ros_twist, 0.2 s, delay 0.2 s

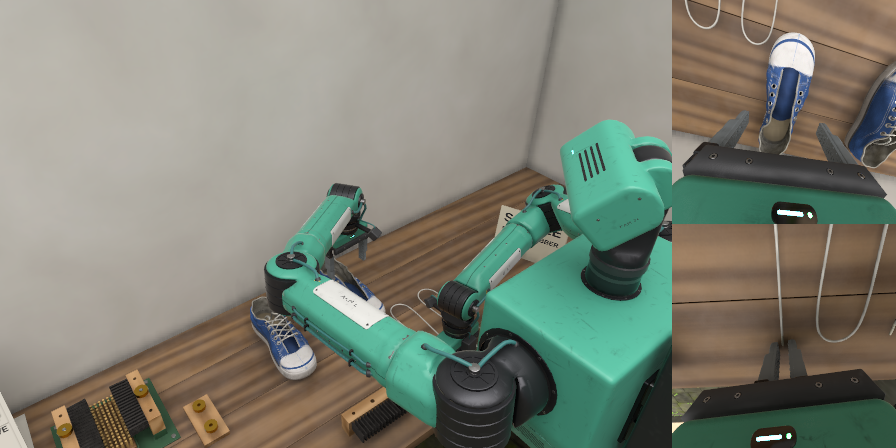R 350 -56 13, -8 -1 -100, 13 -99 0, 13. L 700 7 133, 0 0 -100, -8 100 0, 100. Base. Camera -200 650 1073, 67 -46 -59, -58 -81 -3

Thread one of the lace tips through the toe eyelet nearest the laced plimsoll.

right_twist: {linear: {x: 0.000, y: 0.000, z: 0.000}, angular: {x: 0.00, y: 0.00, z: 0.00}}
right_gripper: {position: 0.000}
left_twist: {linear: {x: 0.000, y: 0.000, z: 0.000}, angular: {x: 0.00, y: 0.00, z: 0.00}}
left_gripper: {position: 0.100}
cmd_vel: {linear: {x: 0.000, y: 0.000}, angular: {z: 0.00}}
